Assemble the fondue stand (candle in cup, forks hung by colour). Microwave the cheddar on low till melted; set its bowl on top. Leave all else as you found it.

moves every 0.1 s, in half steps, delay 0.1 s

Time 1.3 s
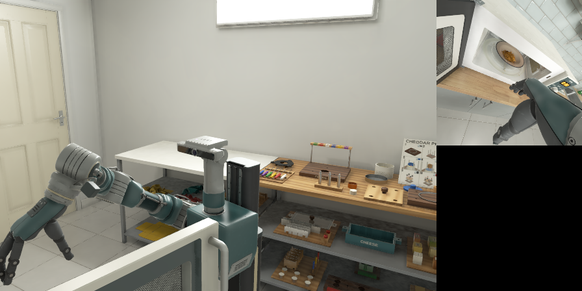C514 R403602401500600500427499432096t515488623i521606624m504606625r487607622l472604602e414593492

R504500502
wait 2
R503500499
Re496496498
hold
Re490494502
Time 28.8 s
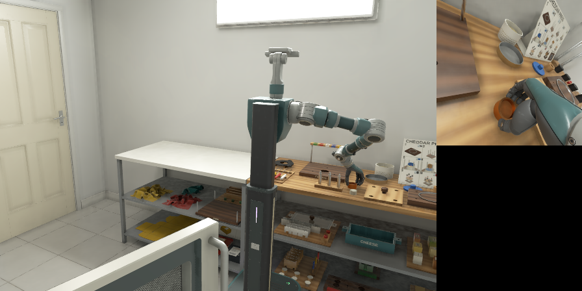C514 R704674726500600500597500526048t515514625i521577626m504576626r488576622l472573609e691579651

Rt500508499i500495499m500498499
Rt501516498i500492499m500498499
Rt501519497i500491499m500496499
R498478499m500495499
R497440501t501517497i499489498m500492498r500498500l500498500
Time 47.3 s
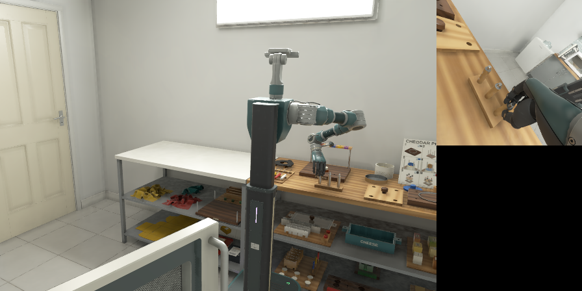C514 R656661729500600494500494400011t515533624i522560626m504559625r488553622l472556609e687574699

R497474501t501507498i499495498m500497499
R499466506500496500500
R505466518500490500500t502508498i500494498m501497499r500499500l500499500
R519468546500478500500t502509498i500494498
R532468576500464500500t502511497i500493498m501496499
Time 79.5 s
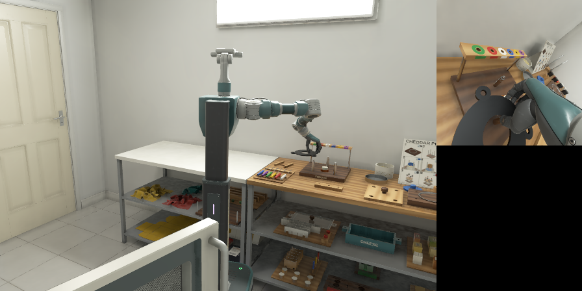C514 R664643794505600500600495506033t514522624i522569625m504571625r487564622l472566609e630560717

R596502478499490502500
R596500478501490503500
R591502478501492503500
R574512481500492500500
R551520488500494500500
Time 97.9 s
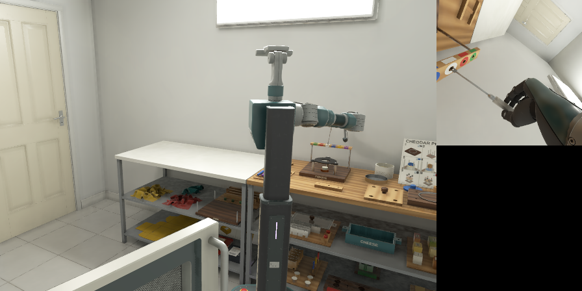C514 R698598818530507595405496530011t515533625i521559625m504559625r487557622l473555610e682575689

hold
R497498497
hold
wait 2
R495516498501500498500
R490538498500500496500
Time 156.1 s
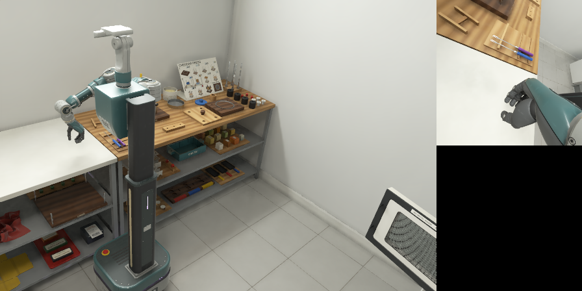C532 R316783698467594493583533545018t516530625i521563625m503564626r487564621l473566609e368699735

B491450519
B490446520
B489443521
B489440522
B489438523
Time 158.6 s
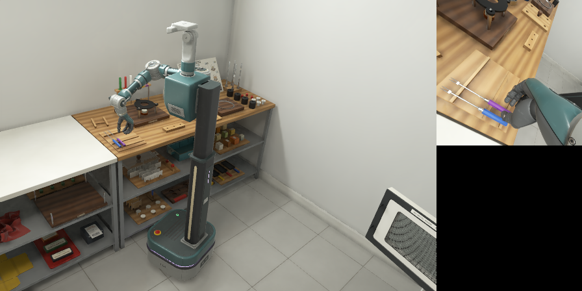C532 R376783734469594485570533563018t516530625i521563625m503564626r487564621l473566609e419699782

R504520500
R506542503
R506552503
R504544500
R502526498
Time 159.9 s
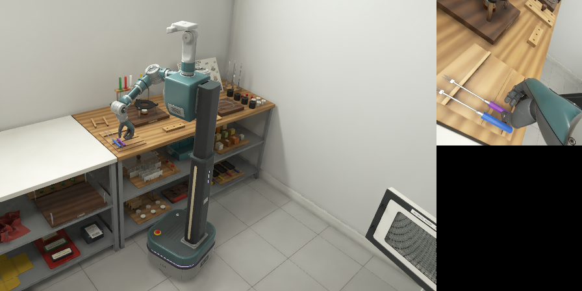C532 R377794735469594485570533563018t516530625i521563625m503564626r487564621l473566609e419705781

R500500498
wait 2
R497516496
R493530495
R493532493
R493524495e501528488
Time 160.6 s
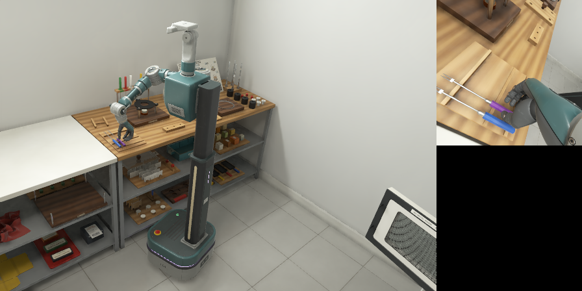C532 R376797734469594485571533562018t516530625i521563625m503564626r487564621l473566609e419708779

R497516496e507532495
R498510498502500498500e508528497
R502504500505500495500e501518490
R504500502509500489500e496514481
R502500498514500486500e492522467
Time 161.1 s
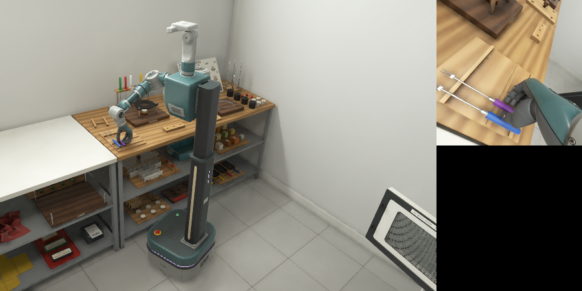C532 R375801734471595487572531563018t516530625i521563625m503564626r487564621l473566609e420714777

R499502494516500484500e493528459
hold
R500502498504500497500
R502500500
hold
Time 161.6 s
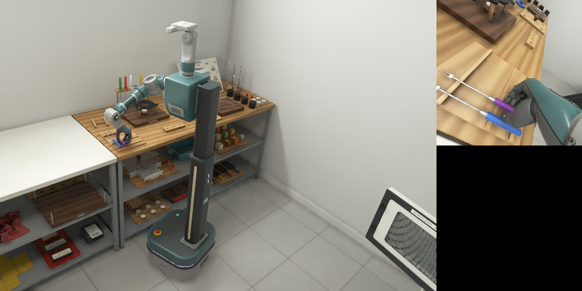C532 R375801734481598495574518565018t515530625i521563625m503564626r487564621l473566609e418718771

hold
hold
hold
R502502500
hold
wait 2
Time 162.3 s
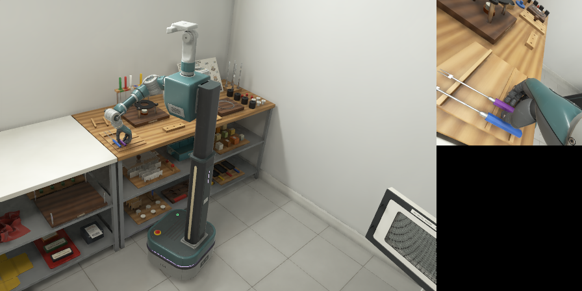C532 R375802734481598495574518565018t515530625i521563625m503564626r487564621l473566609e418718771

Rt500507500i500495500m501494500r500496500l500496500
R500498498e504510500
Ri500494500m500494500r500496500l500496500e506512501
Rt500504498i500498499m500499499r500494500l500494500
Rt500509496i500496498m500498498r500494500
hold
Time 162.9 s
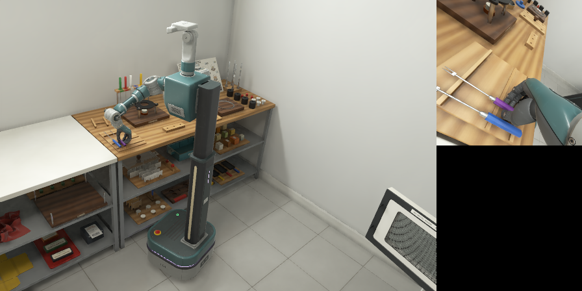C532 R375802734481598495574518565012t516533625i521560626m504560626r487558622l472559609e419720771

R502478498t499509498r500499500e505502509
R502442498e506494519
R511418511494506503500t499508498r500499499e514480548
R526418533483518510500
R542430553474530515500
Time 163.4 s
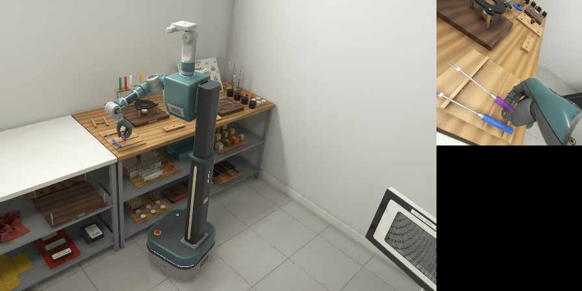C532 R376790736479597493576521562011t516534625i521561625m504560625r487557622l473557609e421718776

R553440563469536521500
R557446565465538522500
R559448565465538520500
R557448565465540520500
R555448563465540520500e644504580
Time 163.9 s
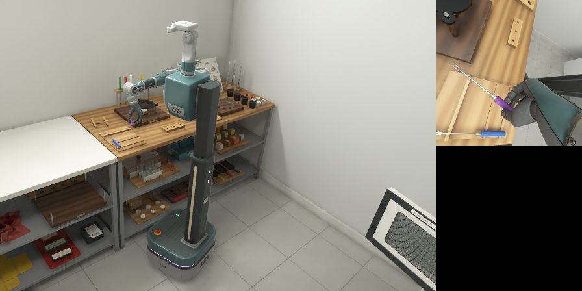C532 R390774752456587477583549525011t516534625i521561625m504560625r487557622l473557609e445714806

R555450563465538522500
R555450563465538522500
R555450563465538522500
R555450563465538520500
R553450565465538520500t498507498m500499500
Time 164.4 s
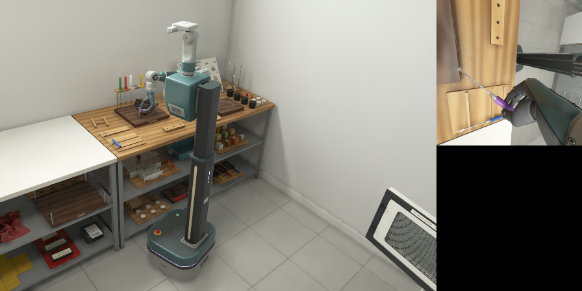C532 R403760769431567472572566478011t516534625i521561625m504560625r487557622l473557609e484712822

R546450572465538522500
R531452580467538520500
R511456590470534519500
R495460596474530517500
R484464601476528517500
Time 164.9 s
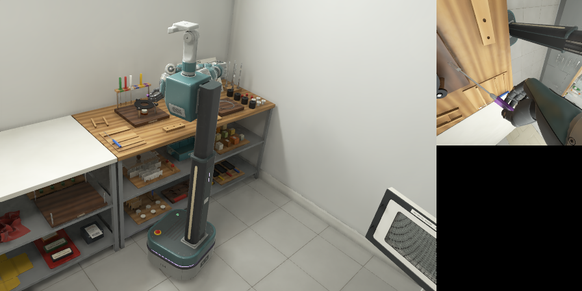C532 R411747790413545481546564438011t516534625i521561625m504560626r487558622l473557609e518700820

R482464599476528517500
R484464599476528515500
R484464597476528515500
R482464597476528515500
R482462597476528515500
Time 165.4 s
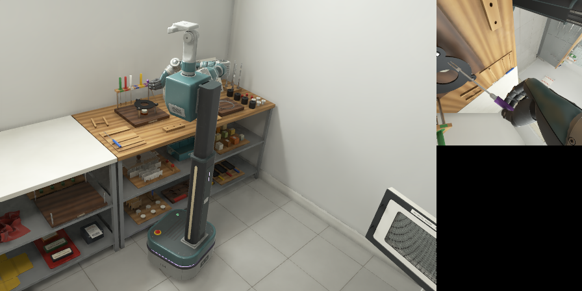C532 R406737818404529496519552417011t516534625i521561625m504560626r487558622l473557609e524697818

R483462595476528515500
R483464595476528517500
R482464597476528517500
R482462597476528515500e473514507
R481460594476528515500e467514508
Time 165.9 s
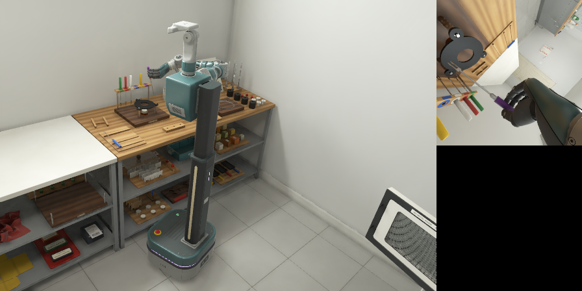C532 R402727845403517515491532406011t516534625i521561625m504560626r487558622l473557609e520700819

R481462594476528515500e463516508
R481462594476528515500
R480460596478528516500
R480460596478528516500
R484476583480526514500
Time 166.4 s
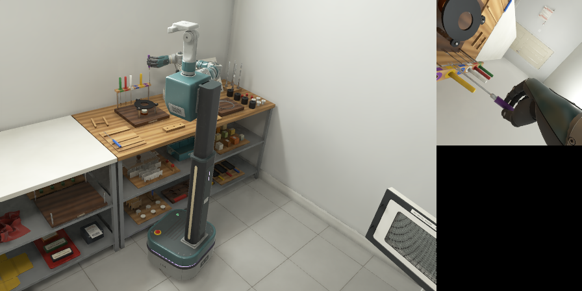C532 R397717872407509536465509407011t516534625i521561625m504560626r487558622l473557609e510704822

R489504557485520510500
R494520530491512505500
hold
R500500498
hold
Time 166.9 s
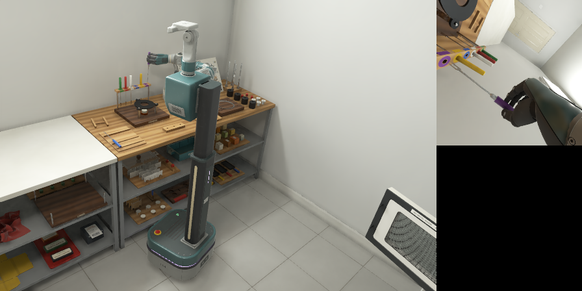C532 R395718884411508546454497411011t516534625i521561625m504560626r487558622l473557609e502707822

hold
hold
hold
R501496492
hold
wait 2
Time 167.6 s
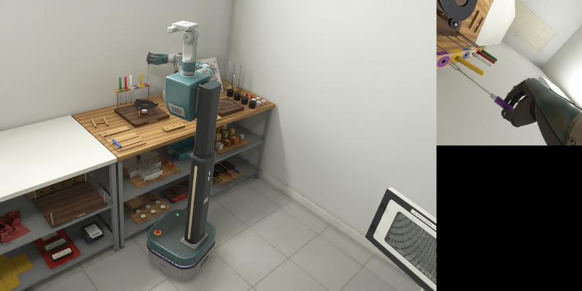C532 R395717884412508546454497411011t516534625i521561625m504560626r487558622l473557609e502707822

R500506498502500504500
R498514498505500507500
R494516497
R491512495
R491508495
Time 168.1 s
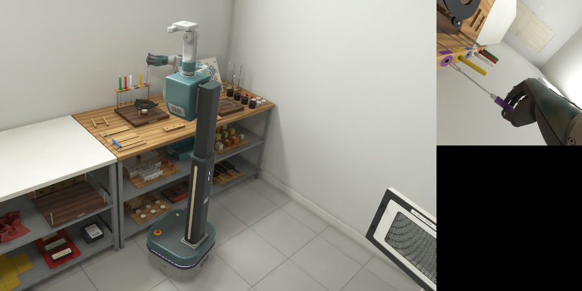C532 R394720884411504546454498411011t516534625i521561625m504560626r487558622l473557609e501709822

R491508495
R497508496
R501506494
hold
hold
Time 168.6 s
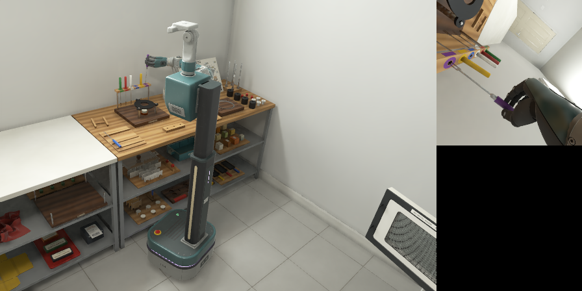C532 R392722884411504546454498411011t516534625i521561625m504560626r487558622l473557609e499711822

hold
hold
R501508494
R501520490
R499528490
R499526490
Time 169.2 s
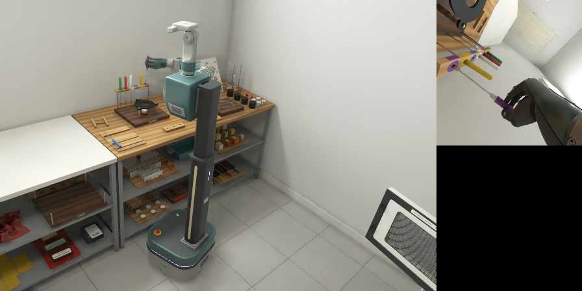C532 R392725883411504546454498411011t516534625i521561625m504560626r487558622l473557609e499712822

R499516492
hold
hold
R502498496
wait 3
R502498496
hold
hold
R501516492502500498500
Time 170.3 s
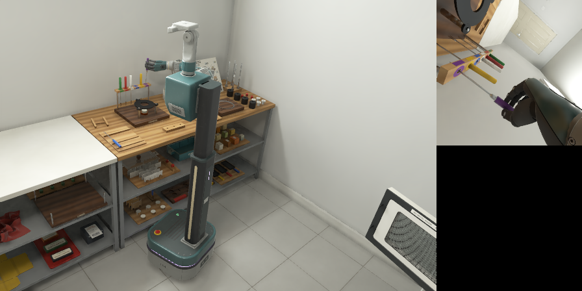C532 R392729883411504546454498411011t516534625i521561625m504560626r487558622l473557609e499713821

R499538488504500498500
R496562483511500495500
R494574481515500494500
R494570481513500495500
R498558486506500497500
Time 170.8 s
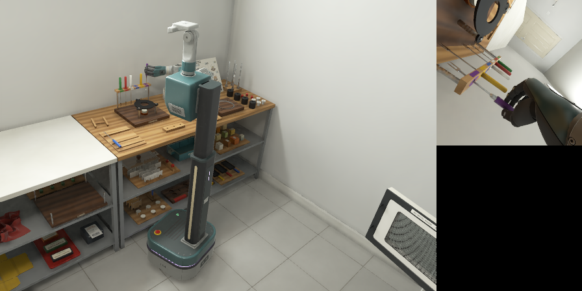C532 R391740880411504546454505411011t516534625i521561625m504560626r487558622l473557609e498718820

R501544494
R500534496
R500518496
hold
hold
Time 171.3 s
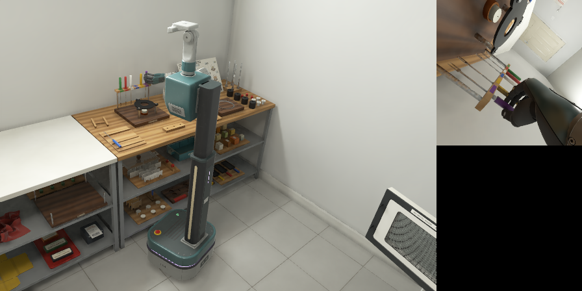C532 R391752879411504546454508412011t516534625i521561625m504560626r487558622l473557609e494723818

hold
R502498496
R502504496t499503499i500497499m500499500r500499500
R502516496t500499500i500499500m500499500r500501500
R503518494i500501500m500501500l500501500
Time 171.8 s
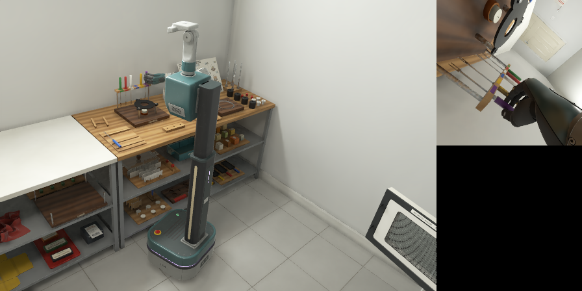C532 R391752879412504546454508412011t516534625i521561625m504560626r487558622l473557609e494723818

Rt500499500i500502500m500502500r500502500l500502500
Rt500498500i500503500m500503500r500503500l500503500
R503496494t500497500i500503500m500503500r500503500l500504500
R516496484504498498500i500501500r500505500l500506500
R537494464507494495500l500506500
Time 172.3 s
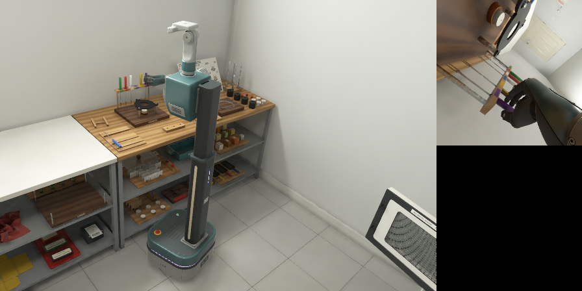C532 R391755879412504546454508412017t516531625i521564626m504563626r487561622l473560609e493724817

R539496446514486488500i500499500
R516502433522474481500t499500500
R491512426527466475500r501500500
R478514427530464471500
R480514427530462471500
